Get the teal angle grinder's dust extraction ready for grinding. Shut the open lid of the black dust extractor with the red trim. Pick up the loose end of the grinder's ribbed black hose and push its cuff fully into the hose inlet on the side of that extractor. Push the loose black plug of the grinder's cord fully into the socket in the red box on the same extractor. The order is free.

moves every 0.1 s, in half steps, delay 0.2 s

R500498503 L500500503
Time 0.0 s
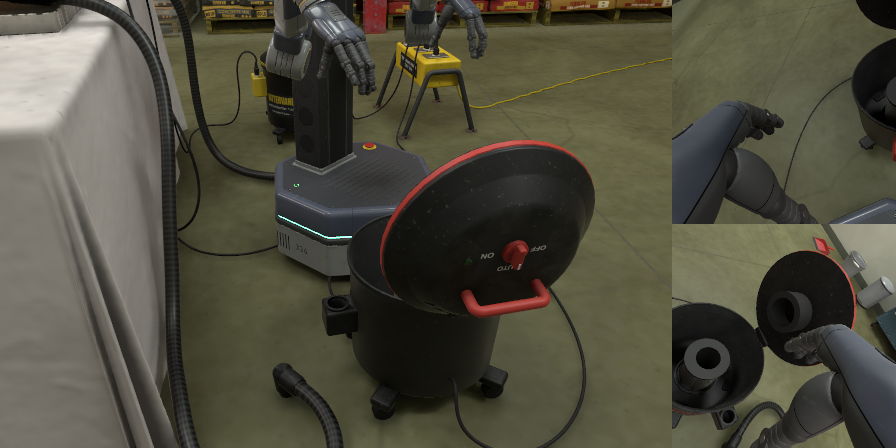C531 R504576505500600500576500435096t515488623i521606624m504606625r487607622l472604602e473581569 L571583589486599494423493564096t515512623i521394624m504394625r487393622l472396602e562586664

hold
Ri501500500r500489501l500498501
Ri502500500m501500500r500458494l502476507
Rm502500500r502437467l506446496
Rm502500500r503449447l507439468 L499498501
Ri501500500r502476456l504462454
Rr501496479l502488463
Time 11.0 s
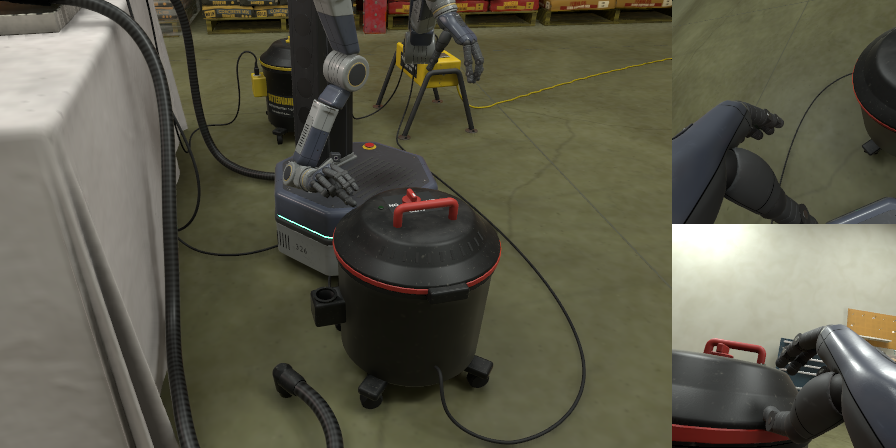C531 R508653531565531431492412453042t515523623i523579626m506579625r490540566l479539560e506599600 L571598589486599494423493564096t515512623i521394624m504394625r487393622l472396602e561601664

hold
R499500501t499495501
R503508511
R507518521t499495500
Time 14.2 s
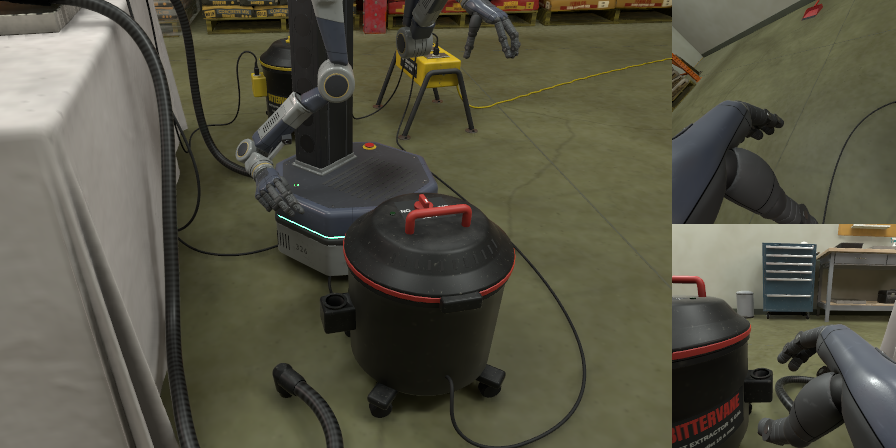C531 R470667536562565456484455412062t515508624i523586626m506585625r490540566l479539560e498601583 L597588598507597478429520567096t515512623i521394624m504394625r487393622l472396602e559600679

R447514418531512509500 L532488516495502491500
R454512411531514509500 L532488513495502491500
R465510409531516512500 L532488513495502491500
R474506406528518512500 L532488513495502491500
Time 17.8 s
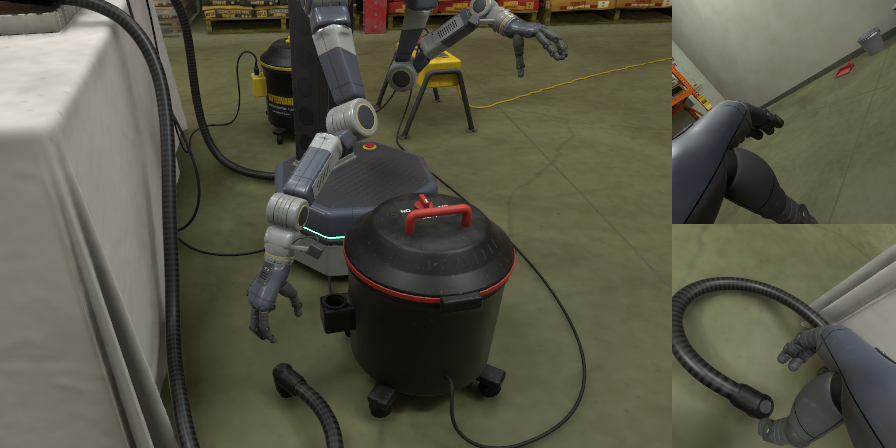C531 R471693464526597506430523432062t515508624i523586626m506585625r490540566l479539560e508616547 L634602612533583455446556563096t515512623i521394624m504394625r487393622l472396602e553626676

R499540501e501542501 L500540500e502542496
R500538500e501542501 L500540500e502542496
R501540501e501542501 L499540501e500542500
R500540500e501542501 L500542503e500542500
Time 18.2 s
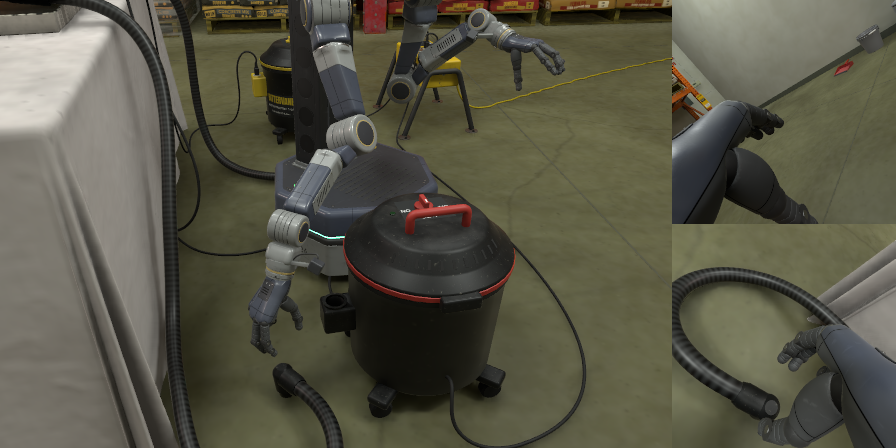C531 R471702464526596506430523432062t515508624i523586626m506585625r490540566l479539560e508625547 L634612612533583455446556563096t515512623i521394624m504394625r487393622l472396602e553635676

R500540500e500542500 L500542503e500542500
R500538500e501542501 L500540500e503542497
R500538500e501542501 L500538500e502542496
R499534501e501542501 L499534501e504542490
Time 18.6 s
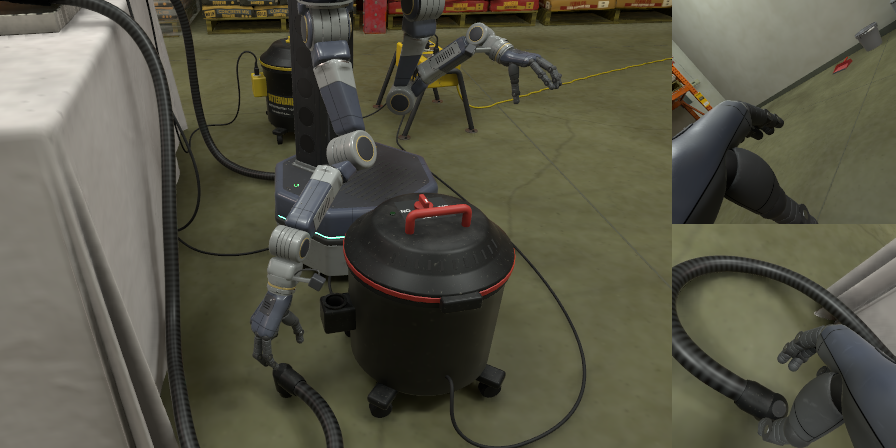C531 R471712464526597506430523432062t515508624i523586626m506585625r490540566l479539560e508635547 L634621612533583455446556563096t515512623i521394624m504394625r487393622l472396602e553645676

R499526501e504540504 L499526501e509542480
R500516500e503526503 L500516503e507528485
Re501508501 L501506501
hold
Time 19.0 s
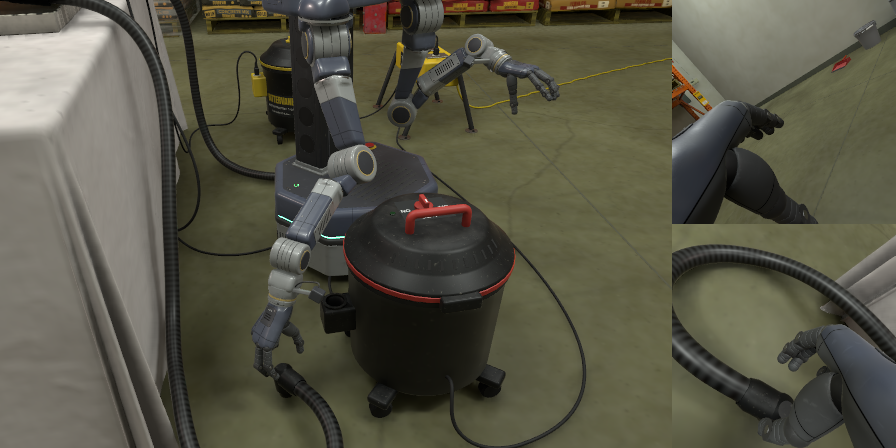C531 R471718464525597506430523432062t515508624i523586626m506585625r490540566l479539560e509643548 L634627612533583455446556563096t515512623i521394624m504394625r487393622l472396602e554653673

L499502501
hold
hold
R501498501
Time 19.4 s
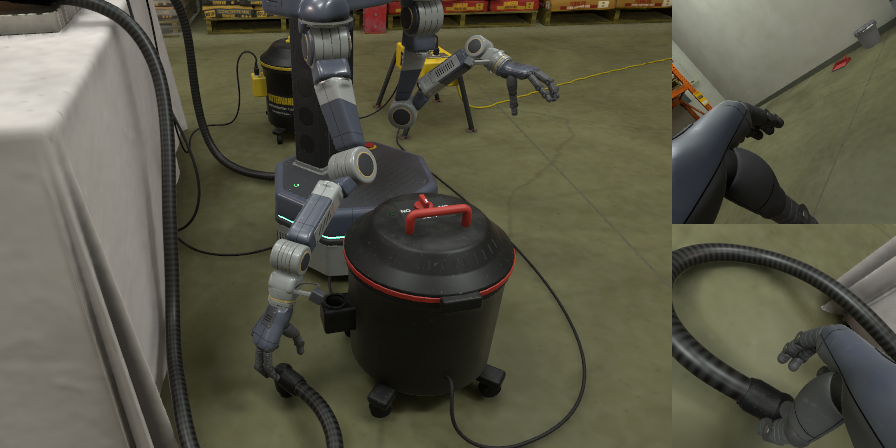C531 R471718464526596506430523432062t515508624i523586626m506585625r490540566l479539560e509643547 L633627612533583455446556563096t515512623i521394624m504394625r487393622l472396602e554653673

R501498501499500501500
hold
hold
hold
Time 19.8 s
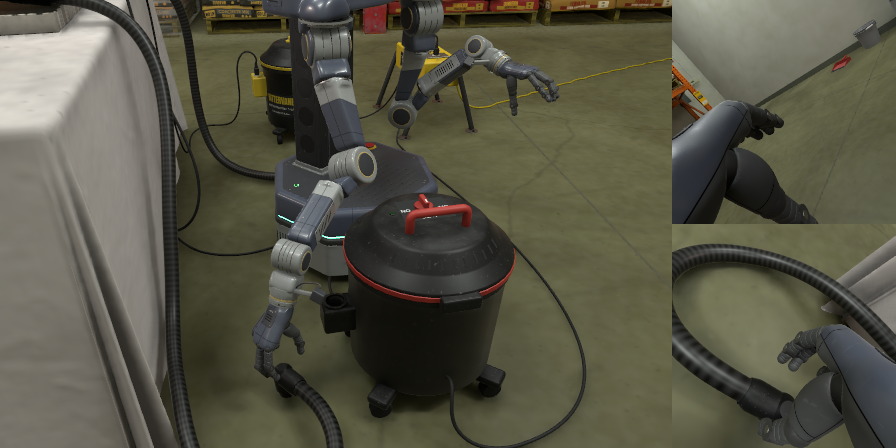C531 R471718464525597505430522432062t515508624i523586626m506585625r490540566l479539560e509643548 L633627612533583455446556563096t515512623i521394624m504394625r487393622l472396602e554653673

hold
R500500500
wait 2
R503514500
R504532502
R506544503
R506548506
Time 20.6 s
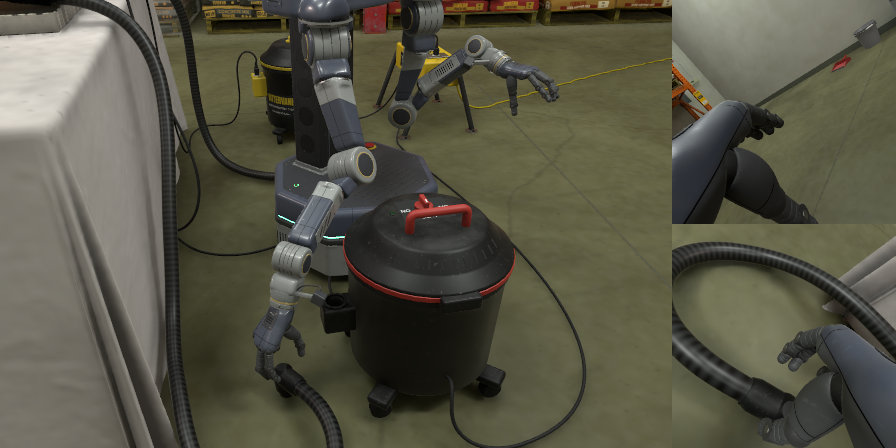C531 R471723464525597506430522432062t515508624i523586626m506585625r490540566l479539560e508643547 L633627612533583455446556563096t515512623i521394624m504394625r487393622l472396602e554653673

R506550506
R506548503
R506538503
R504526502
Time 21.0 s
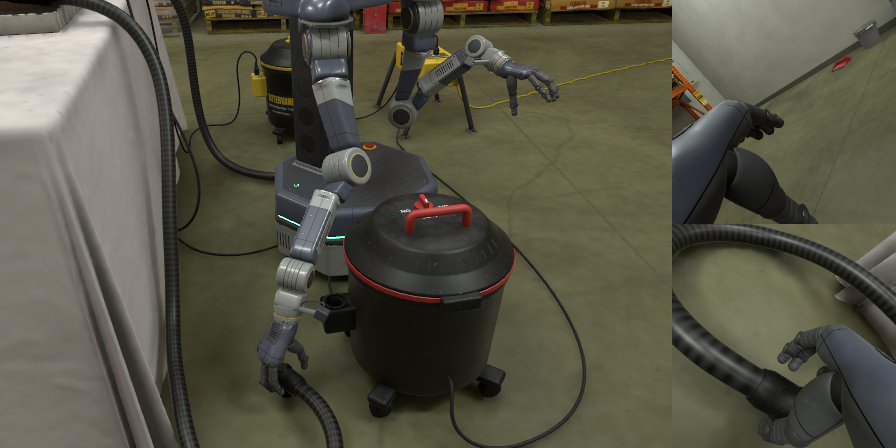C531 R473734465525597506430522432062t515508624i523586626m506585625r490540566l479539560e504642545 L633627612533583455446556563096t515512623i521394624m504394625r487393622l472396602e554653673

R501514501
hold
hold
Rt500505500i500497500m500496500
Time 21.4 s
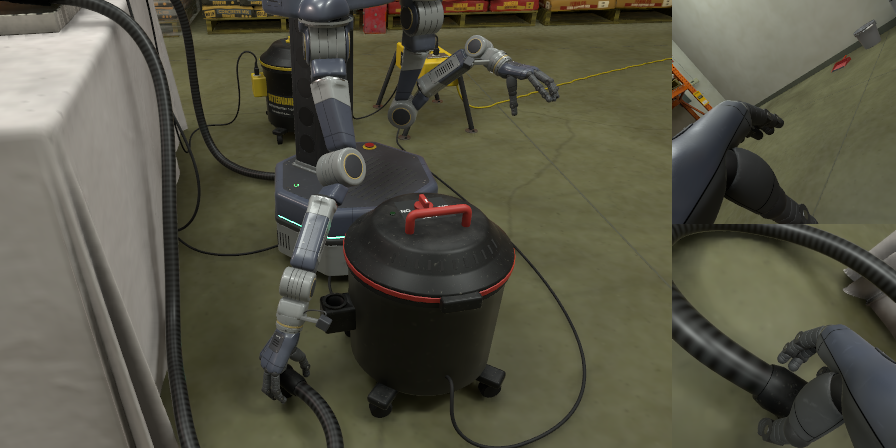C531 R473737465525597505430522432062t515508624i523586626m506585625r490540565l479539560e502641544 L633627612533583455446556563096t515512623i521394624m504394625r487393622l472396602e554653673

Ri500496500m500495500
Rt500505500
Rt500504500i500496500m500495500
Rt500504500i500496500m500495500
Rt500504500i500495500m500495500
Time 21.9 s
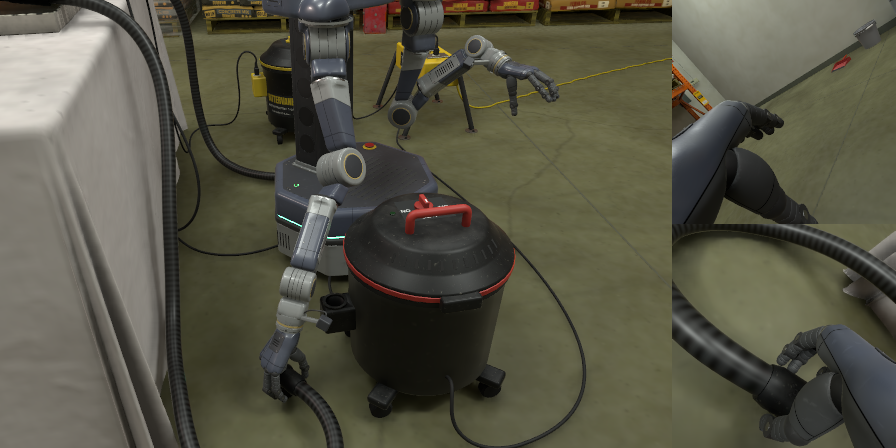C531 R473737465525597505430522432053t515513624i523582626m506580625r490540565l479539560e502641544 L633627612533583455446556563096t515512623i521394624m504394625r487393622l472396602e554653673

Rt500499500i500495500m500495500
Ri500494500m501495500
Ri500494500m501495500
Ri500494500m500495500
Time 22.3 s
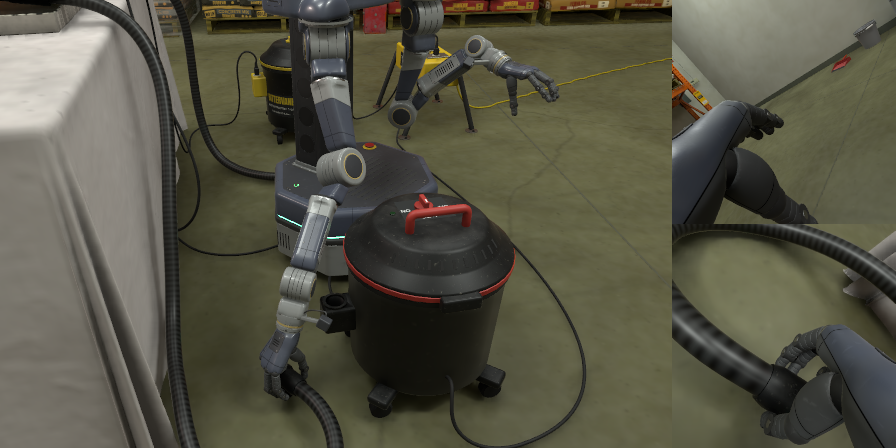C531 R473737465525597505430522432046t515513625i523575626m506573625r490540565l479539560e502641544 L633627612533583455446556563096t515512623i521394624m504394625r487393622l472396602e554653673

Ri500494500m500501500
Rt500502500i500499500m500499500
Rt501517498i500493498m500493498r500500499l500500499
R501500501t502532493i499486496m499486495r500500497l500500497
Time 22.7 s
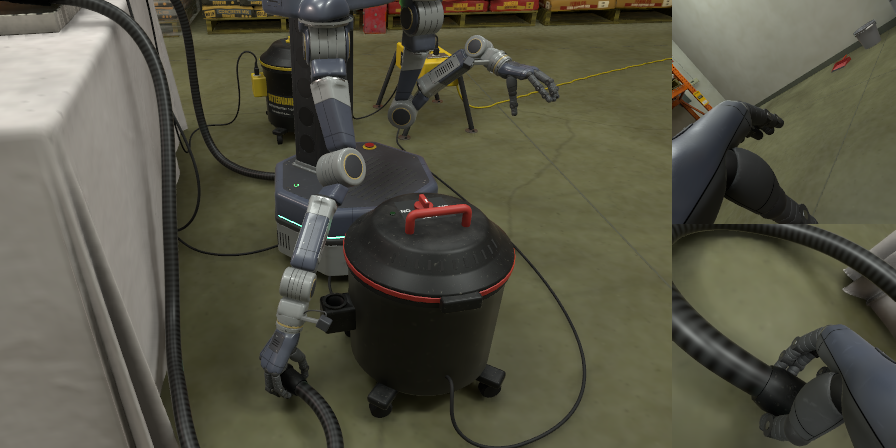C531 R473737465525597505430522432044t515512625i524571626m506572625r490540565l479539560e502641544 L633627612533583455446556563096t515512623i521394624m504394625r487393622l472396602e554653673

Rt503542487i498480493m499481492
Rt503540487m499483493r500500497l501501497
Rt503541487i497479494m499481493r500500497l501501498
Rt503533491i498483495m499484494l501501498
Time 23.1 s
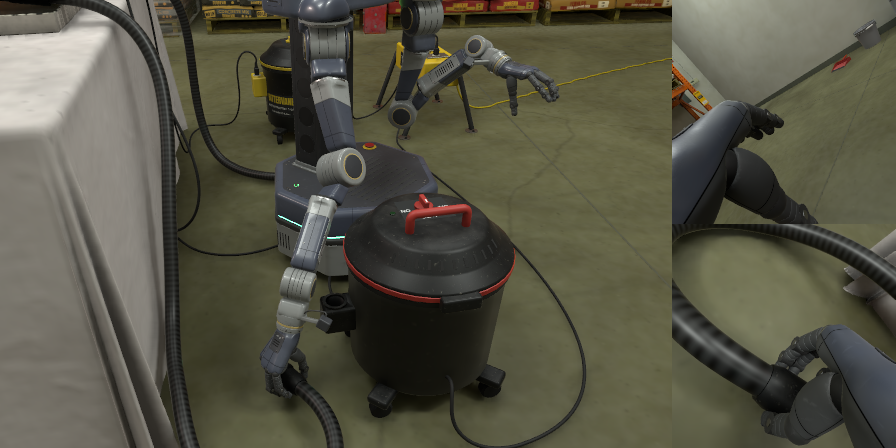C531 R473737466525597506430522432038t515516624i524569625m506569625r490540562l479540557e502642544 L633627612533583455446556563096t515512623i521394624m504394625r487393622l472396602e554653673

Rt502529493i498484496m500486495r500500497l500500498
R497494500500502500500l500500498
R493478498500506500500r500501497l500500498
R487458498499508501500
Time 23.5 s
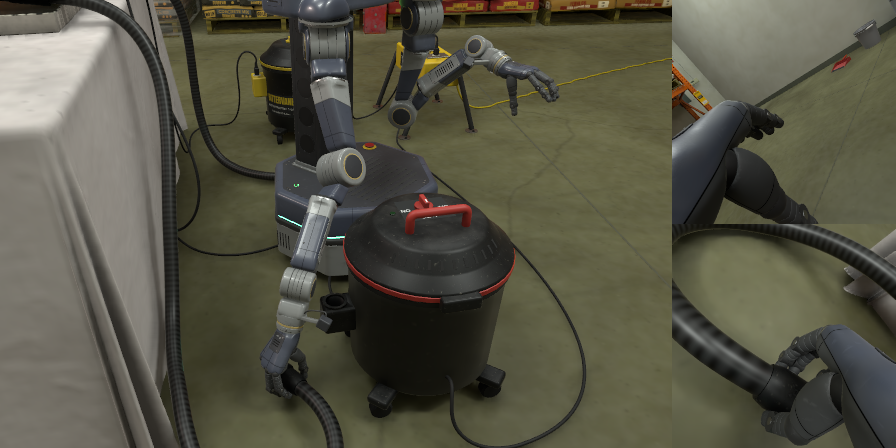C531 R473737466525597506429522433039t515516624i524570625m507570625r490540559l479540554e502642544 L633627612533583455446556563096t515512623i521394624m504394625r487393622l472396602e554653673

R469440496500516503500m499485495l500501498
R451430498501524504500t504531492i498483495m499484494r499501499
R448426500500530503500t506535490i498482494m499482493r499501499
R450430506500534503500t508540488i498481494m499481493r500501499e517492495
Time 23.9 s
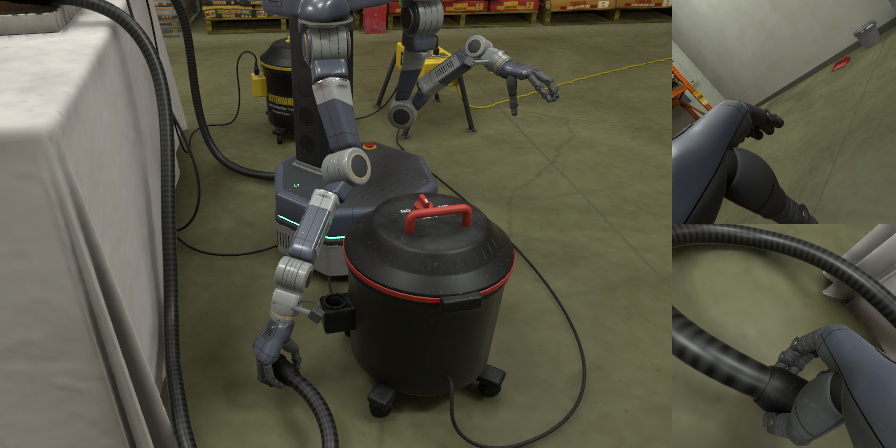C531 R465724465524597503420521444039t511515624i524568625m507569625r490542557l478541552e506642546 L633627612533583455446556563096t515512623i521394624m504394625r487393622l472396602e554653673

R463432511501536504500t511542487m498480492r500501499
R477434516501536504500t514542486
R490434521501536504500t517542487
R502434523504538504500t519543486
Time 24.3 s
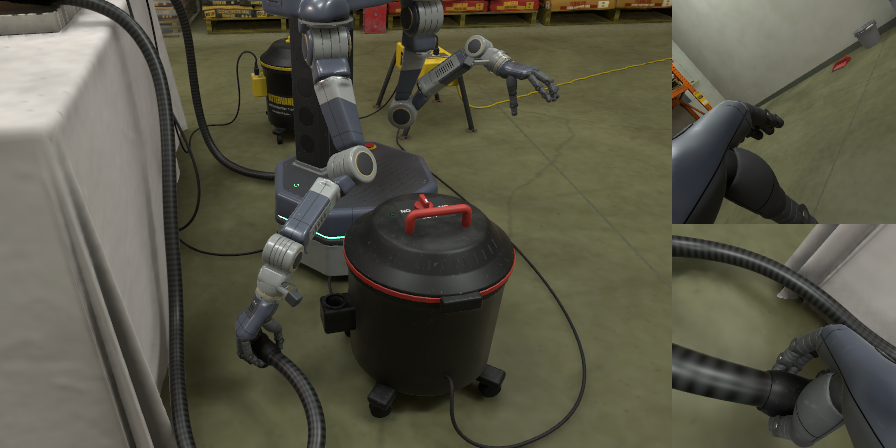C531 R459709468523597499409521465037t505515623i525565625m507569626r490544557l478541551e510641545 L633627612533583455446556563096t515512623i521394624m504394625r487393622l472396602e554653674

R515432524504540504500
R526430525507540504500t521543486m498479490
R535428525507540504500t522543486
R543426522508540503500
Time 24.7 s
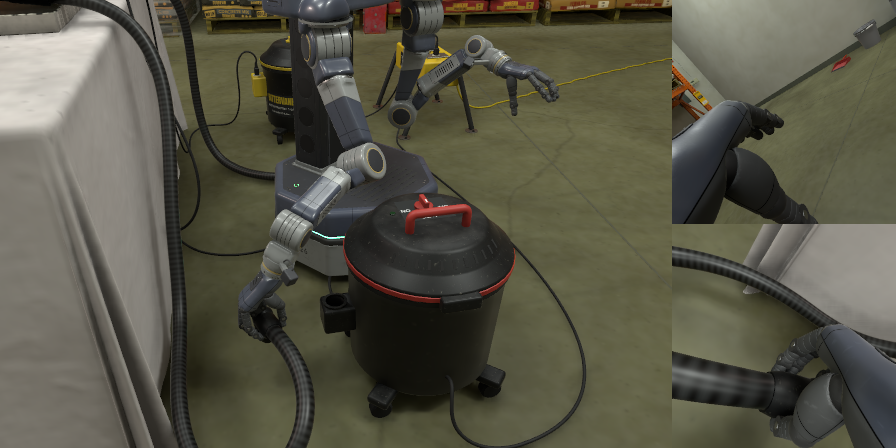C531 R463697472522598498403521487037t505515623i525565625m508570626r489544557l478541551e516639546 L633627612533583455446556564096t515512623i521394624m504394625r487393622l472396602e554653674

R551426518510538504500t523543486i496484494
R556426515513538505500
R562426510513538505500t522543485
R565430504513536505500e536452468
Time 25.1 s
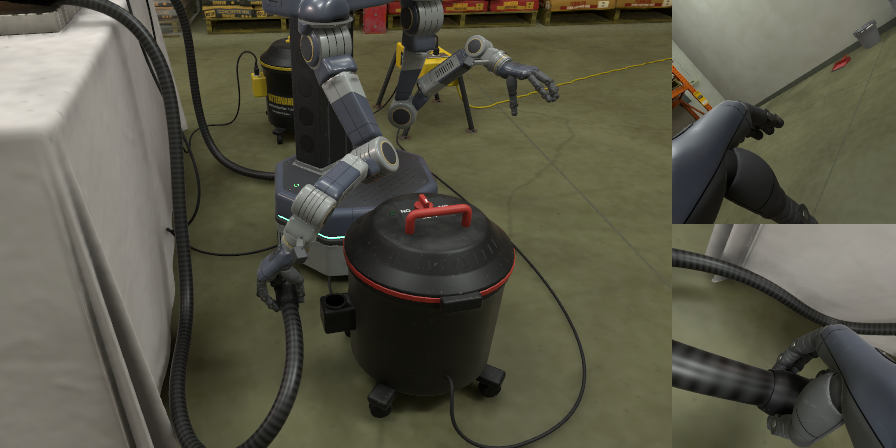C531 R476679476521598501404521516037t511516624i523567625m507570626r490543556l478541551e523634544 L633627612533583455446556564096t515512623i521394624m504394625r487393622l472396602e554653674

R566444500514534506500
R564464497514530506500t508538487i498482494
R550490497510524504500t501535487i498480493m498478489
R531510501506516503500t499535488
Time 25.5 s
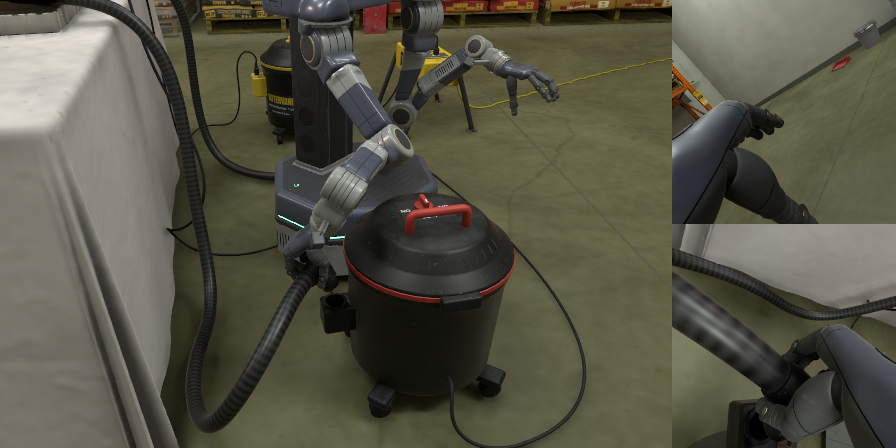C531 R491670476520598505409517538025t526524623i522563624m507564625r489544557l478541551e530625537 L633627612533583455446556563096t515512623i521394624m504394625r487393622l472396602e554653674

R514510503
R510504504t498536487i499481493m502480489
R508500506503504500500
R510500504t497536487
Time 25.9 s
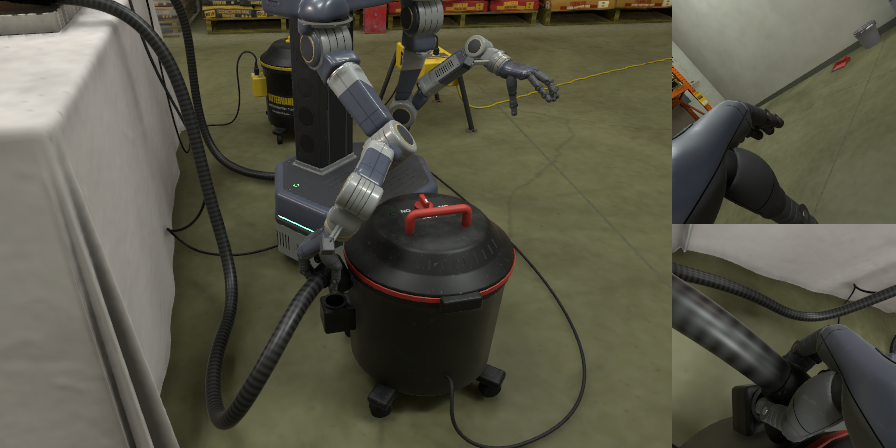C531 R492672475519598505410515542025t525523623i521563625m504564626r490544556l478541551e530624537 L633627611533583455446556564096t515512623i521394624m504394625r487393622l472396602e554653674

Rt498536487i498482494m498478488
R503500506 L500500500
Rm497476486
hold
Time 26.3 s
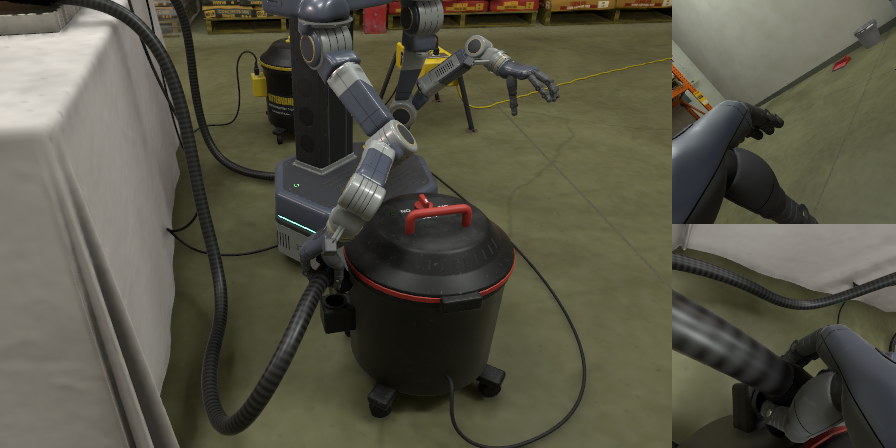C531 R493672475519598506411515542026t518524623i523563625m507567627r490544557l478541551e530624536 L634627612533583455446556563096t515512623i521394624m504394625r487393622l472396602e554653674

hold
R503498503m494475485
hold
hold
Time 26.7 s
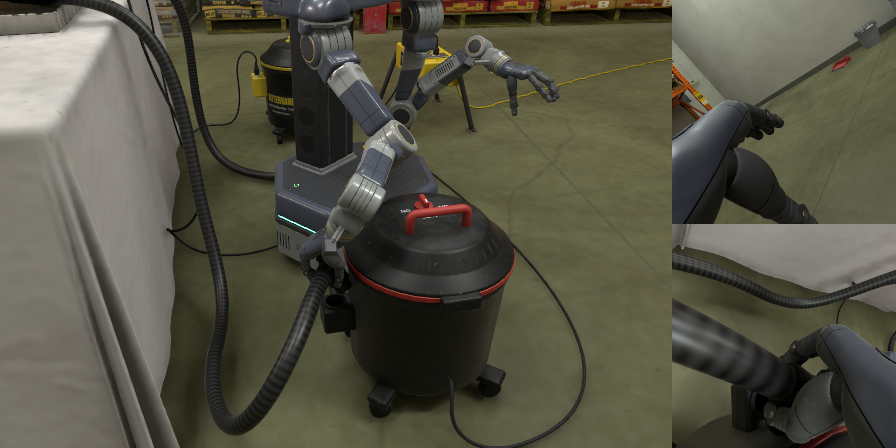C531 R493672476519598506411515542025t515524623i523562625m510567627r490544557l478541551e530624536 L634627612533583455446556563096t515512623i521394624m504394625r487393622l472396602e554653674

Rt506535488i499484494m500475486
hold
hold
R506498503m502473484
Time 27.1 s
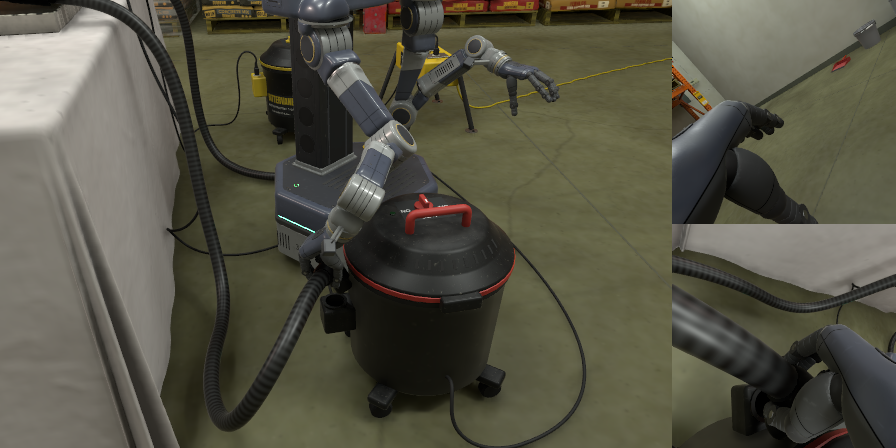C531 R493672476519598506411514542026t516524623i523562625m503568628r490544556l478541551e530624536 L633627611533583455446556564096t515512623i521394624m504394625r487393622l472396602e554653673

hold
hold
hold
Rt504535487m502474484
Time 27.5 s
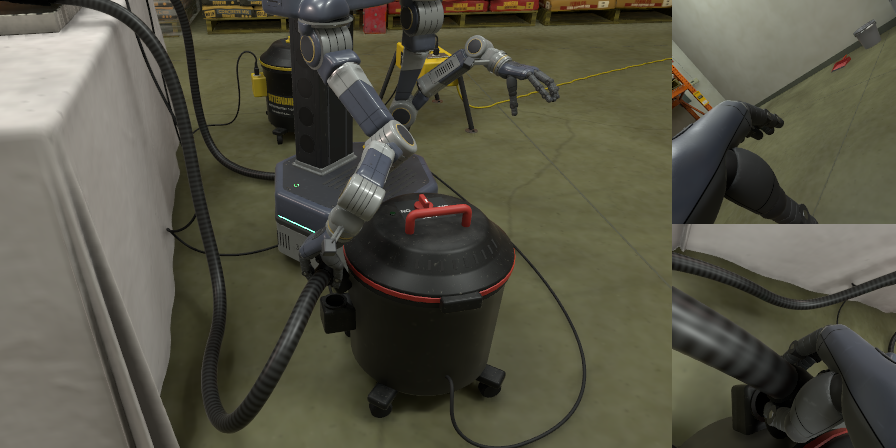C531 R493672476519598506410515542026t516524623i524561625m503568628r490544556l478541551e530624536 L634627612533583455446556563096t515512623i521394624m504394625r487393622l472396602e554653674

hold
hold
hold
R507498504t503534488
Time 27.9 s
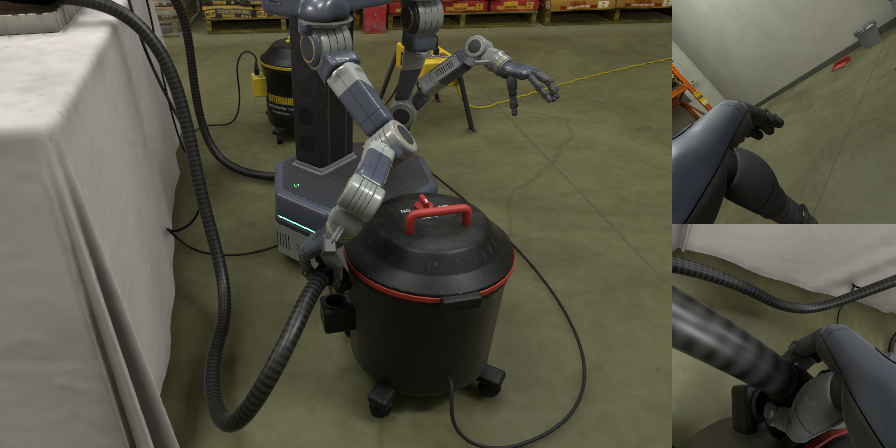C531 R493672476519598506410514542026t516524623i524561625m503568627r490544556l478541551e530624536 L634627612533583455446556563096t515512623i521394624m504394625r487393622l472396602e554653674

hold
hold
R494500508502500496500
R476500518503494494500
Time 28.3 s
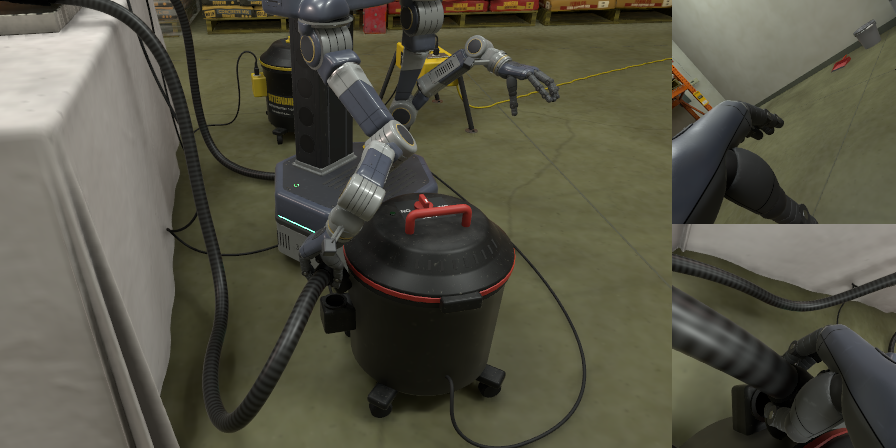C531 R493672475518598506410514542026t515524623i524561625m503568627r490544556l478541551e530624536 L633627612533583455446556564096t515512623i521394624m504394625r487393622l472396602e554653674

R460510533506488492500i497486495m502472483
R452524548504480490500
R452538548505476487500
R457544536506474489500 L500498503
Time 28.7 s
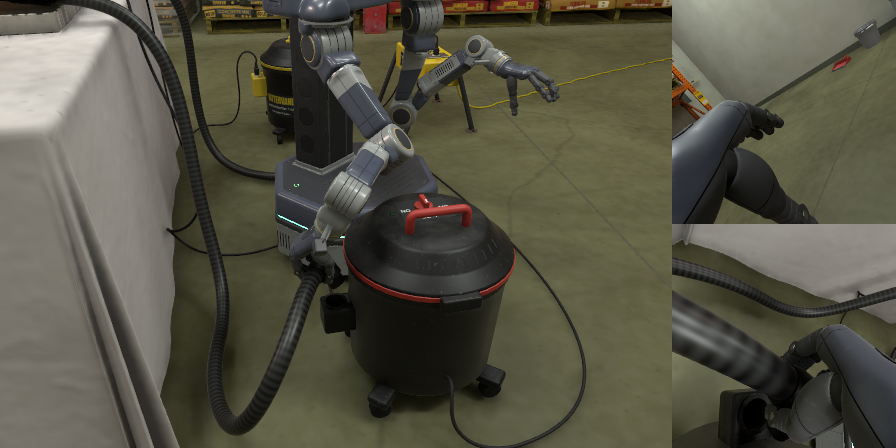C531 R485676484525596512407521529025t514523623i523560625m508566627r490544557l478541551e528629541 L634628612533583455446556563096t515512623i521394624m504394625r487393622l472396602e554653674

R457550519506472489500
R458552502506472489500
R461552493509472489500
R464554485509472489500e468496475
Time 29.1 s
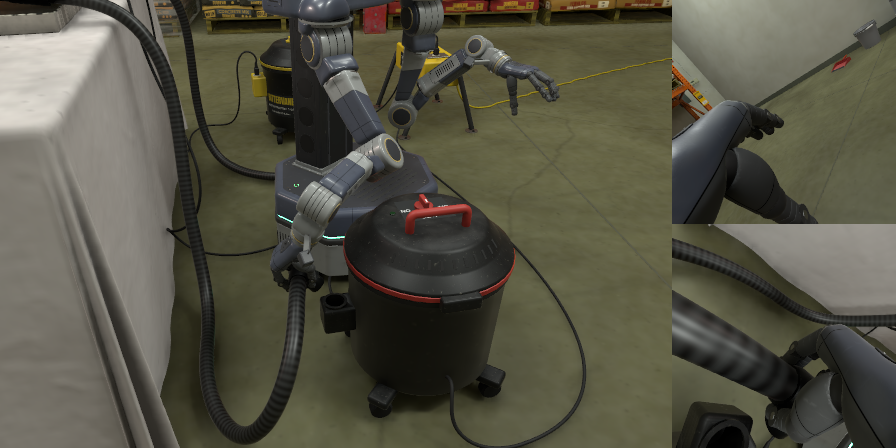C531 R476687487531592523405529511025t514523623i523560625m508566627r490544556l478541551e522635543 L634627612533583455446556563096t515512623i521394624m504394625r487393622l472396602e554653673

R466554482506472489500e465492472 L500500500
R471554481506474489500
R476556487509474489500
R482558493510472487500t506535488i498487495m496473482
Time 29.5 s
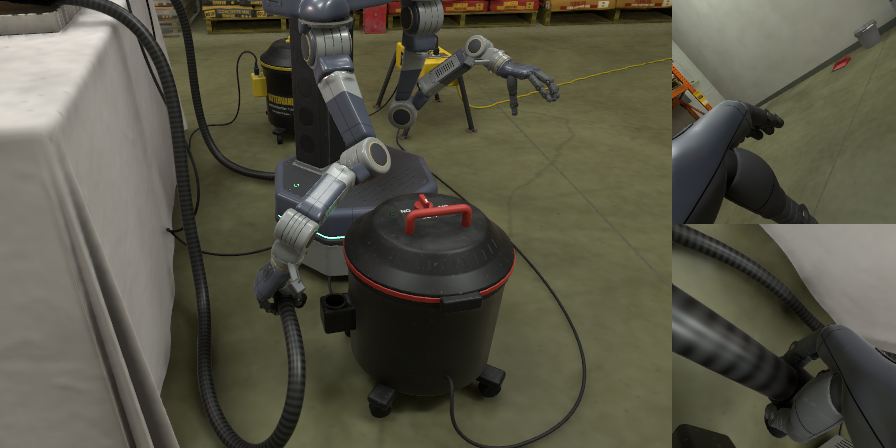C531 R469699484533587536408538492025t514524623i523560625m509566627r490544556l478541551e513633537 L634627612533583455446556563096t515512623i521394624m504394625r487393622l472396602e554653673

R489556503510472487500
R494556511512474489500
R504558524513474488500i498490496
R512556538514474486500
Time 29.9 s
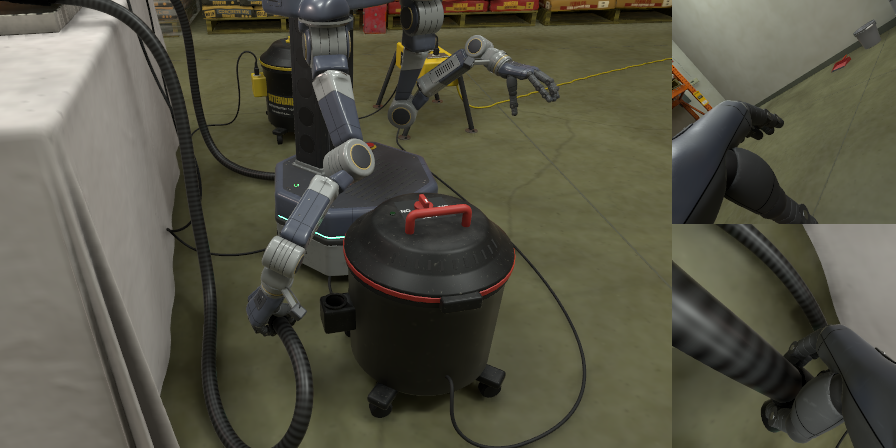C531 R466714486531580552418550473023t514524623i523558624m508567626r490544556l478541551e504633534 L634627612533583455446556563096t515512623i521394624m504394625r487393622l472396602e554653673

R519556551514476486500i499492497m497472483
R527554560514478486500t506532489i499493498m497476487
R528548556514482489500t502516496i500497499m499486494
R520540541511488492500t498499500i500502500m502500500r500500501
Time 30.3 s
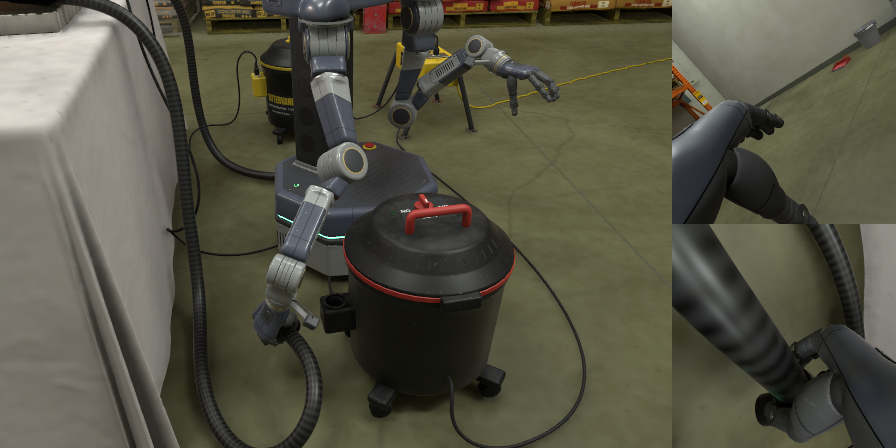C531 R470725496527573562429559462022t517525623i523556623m505567625r490544555l478541551e503637538 L634627612533583455446556563096t515512623i521394624m504394625r487393622l472396602e554653673

R512524524509494495500t496498500i500503500m504501500
R505508511t497497500i500504500m501501500
Rt498499500m500499500
hold
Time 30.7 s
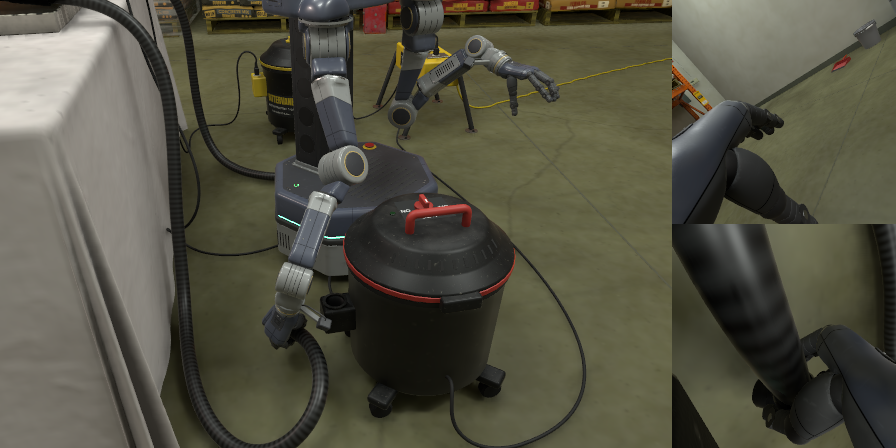C531 R473731502525570567433563460032t515520623i523560623m509573626r490544556l478541551e503639541 L634627612533583455446556564096t515512623i521394624m504394625r487393622l472396602e554653673

Ri499501500m499497499
Ri499500500m499496499
Rt500502500m499495499
R501496501t500503499
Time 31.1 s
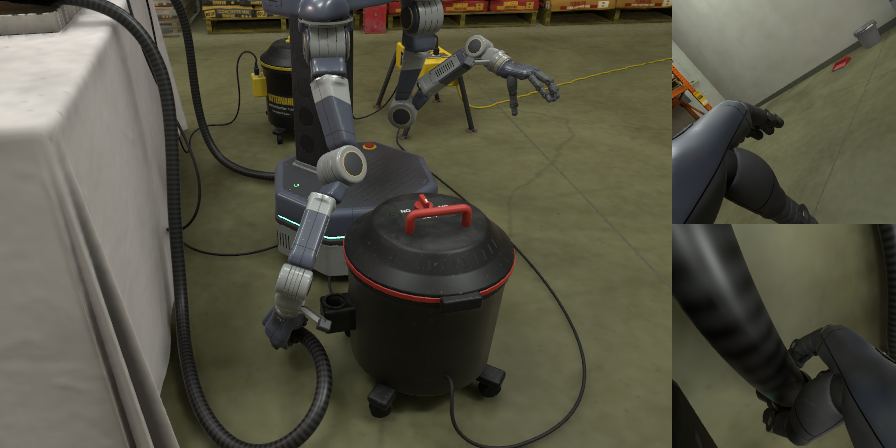C531 R473731502525569568433563460035t514518623i523562624m508573626r490544556l478541551e502639540 L634627612533583455446556563096t515512623i521394624m504394625r487393622l472396602e554653673

Rm500495499
Ri500498500
Rt499503500m500495499
hold
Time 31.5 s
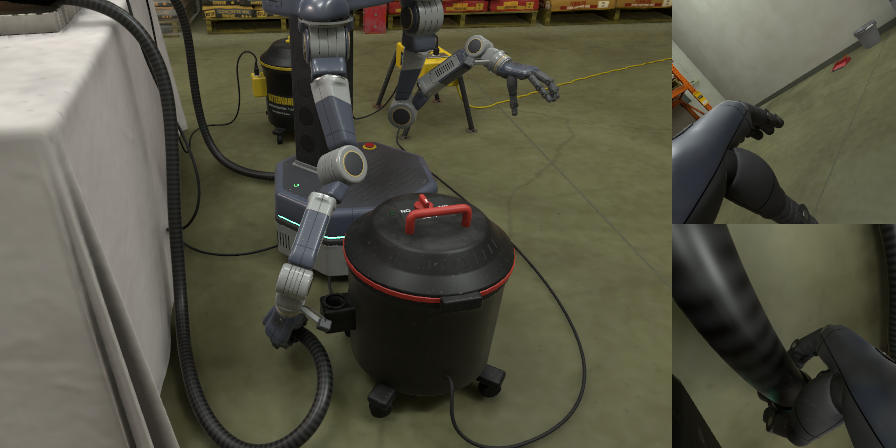C531 R473731502525569568433563460033t514519623i522562624m509572626r490544556l478541551e503639540 L634627612533583455446556563096t515512623i521394624m504394625r487393622l472396602e554653673

Rt500500501i501507500m499499498r500499502l500500501
R500500500494502497500t500499501i501512501m498500498r500496504l500499504
R500504500487502493500t501498501i501512501r500499504l500499503
R500508500482504490500m498498499r500499506l501498505
R499512499478506488500t501499500m498498499r500499505l501500503e518512522
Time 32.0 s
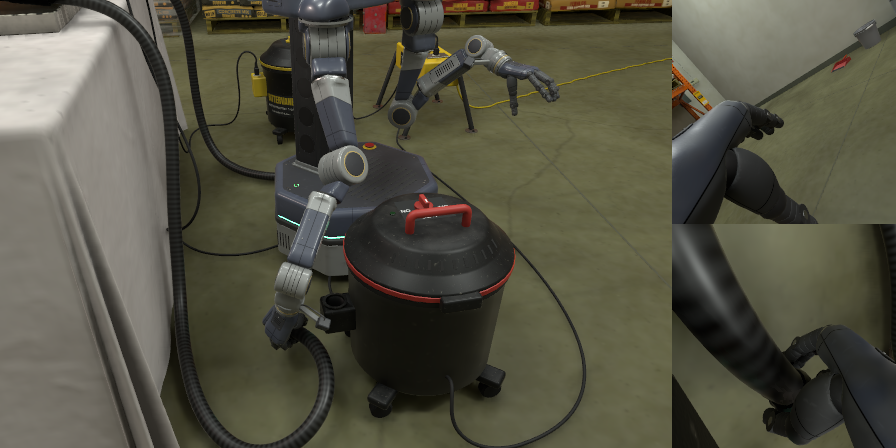C531 R473732502527571564435563458041t514518624i523572625m507575625r490541560l478540554e504640542 L634627612533583455446556563096t515512623i521394624m504394625r487393622l472396602e554653673

R499514499473506487500t500499500r500499505l500500503
R497514500472504488500t500501500r500500502l500500502
R497512500473504490500t500505500i500499500m500499500r500500501l501499502
R499510499478504488500t501510499i500497500m501497500r500500499l501499500
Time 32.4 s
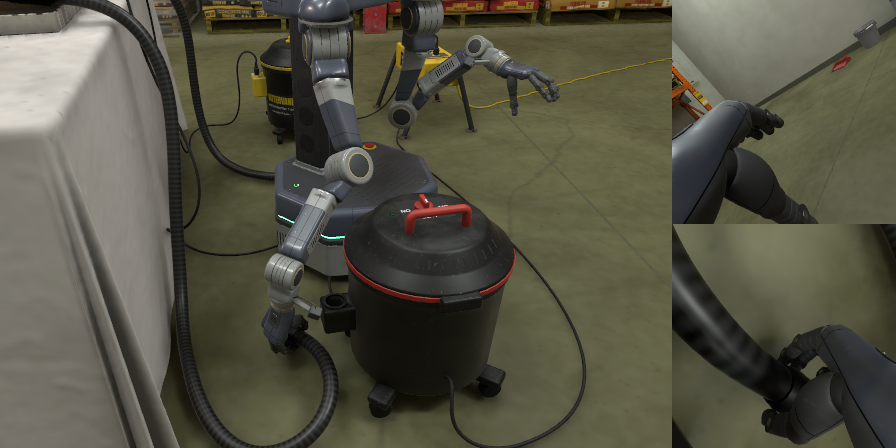C531 R473735501537579549439560448043t515517624i524575625m505575624r490540565l478540558e507643548 L634627612533583455446556563096t515512623i521394624m504394625r487393622l472396602e554653673

R499506499483504491500t501514498i499495499m501495499r500500497l501500497
R497504500490502496500t501510498
R499504501494502497500t500508499i500498500m500497500r500500497
Rt500506499i500500501m500499500r500500497l501501498
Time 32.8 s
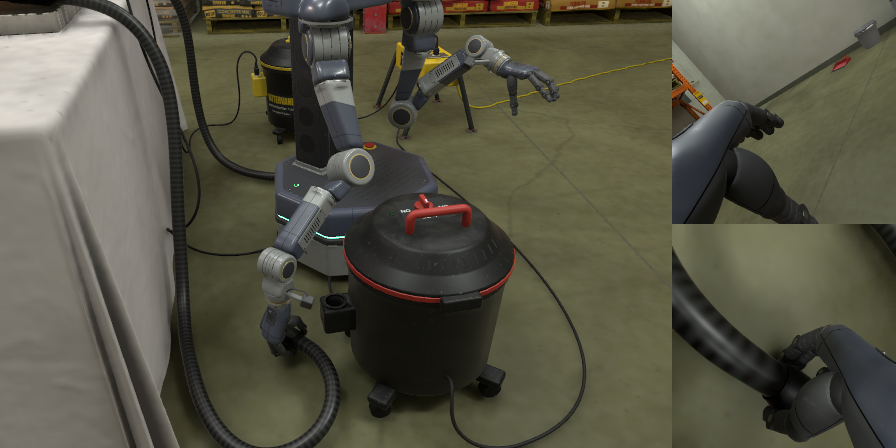C531 R473737500543582537442557442036t515521624i523570624m506572624r490541562l479540556e508645552 L634627612533583455446556563096t515512623i521394624m504394625r487393622l472396602e554653673

Rt500504500i501502501m500500501l500501498 L499500501
Rm500501500r500501498
Rt500502500i500502500r500501500l500500501
R501500501501498501500m500501500r500500502
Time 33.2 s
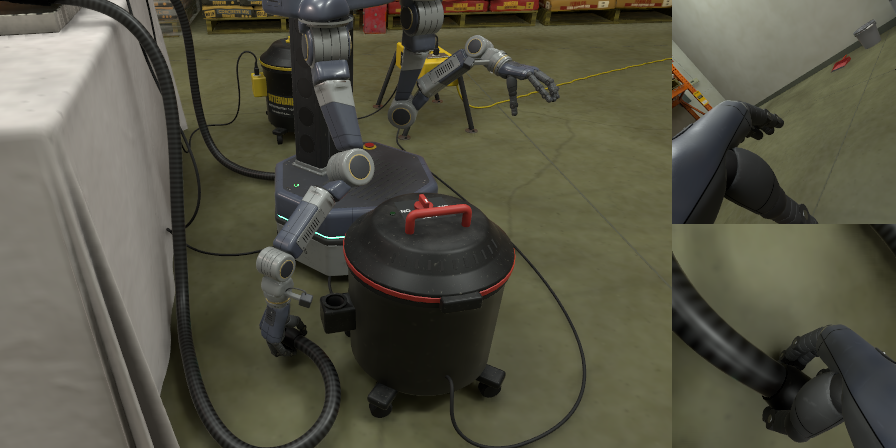C531 R473737500544582536442557442037t515519624i524571625m506572625r490541560l479541554e508645552 L634628612533583455446556564096t515512623i521394624m504394625r487393622l472396602e554653674

R501502501504496504500i500501500l500499502
R503506503507494507500t500502499r500499503l500499502
R503508503508492509500t500499500i500502500m500502500r500499506l500499504
R503506503507494507500i500502500
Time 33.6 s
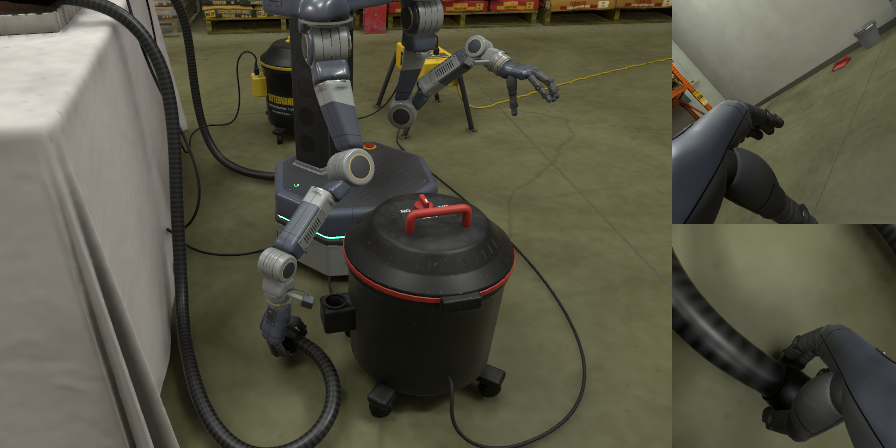C531 R473738501539583541441556442039t515519624i524573625m506573625r490541562l478539556e508645552 L634627612533583455446556563096t515512623i521394624m504394625r487393622l472396602e554653674

R503506503504496504500t499501500r500499505
R503504503504496502500r500500504
R503504503r500501504
Rt499504499r499501504
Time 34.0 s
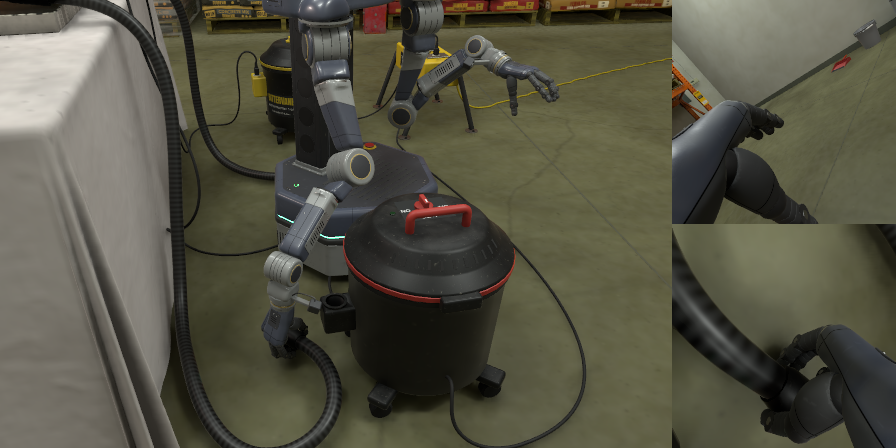C531 R473738501534582545441556442043t516517625i524575625m506575625r490539565l478539559e508645551 L634627612533583455446556563096t515512623i521394624m504394625r487393622l472396602e554653674

Rt499503499
Rt499501500i500495500m500496500r500501502
R501504504r500501501
Rt500501500m500496500
Ri500495500m500496500
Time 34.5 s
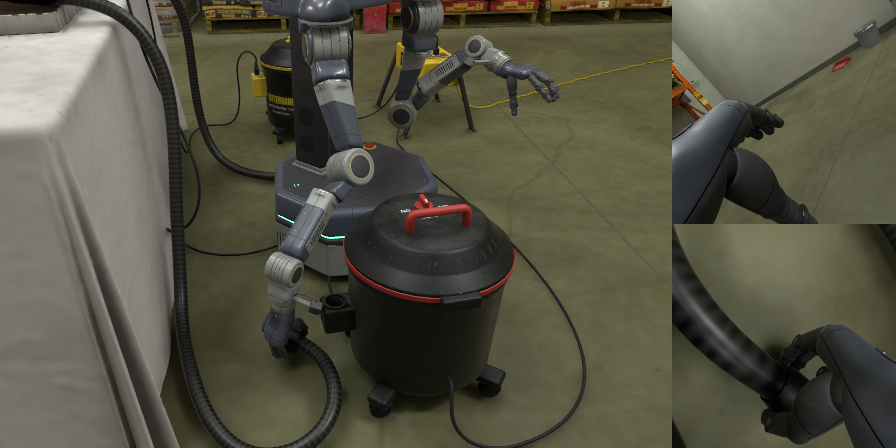C531 R473739501534582545441556442041t515517624i524572625m506573625r490540565l478539559e507645551 L634628612533583455446556563096t515512623i521394624m504394625r487393622l472396602e554653674

Rm500496500
Ri500495500m500496500
Ri500495500m500499500
Ri500495500m500501500
